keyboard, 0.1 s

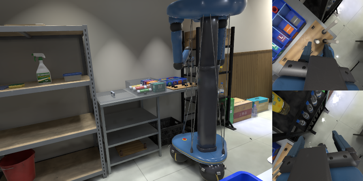R 1003 180 2024, 18 91 38, 90 0 -43, 94. L 640 202 1966, 25 90 36, 81 0 -59, 40. Base. Camera 1234, -2 22 98, 100 7 0

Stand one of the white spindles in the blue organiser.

L> d3 f10 w5
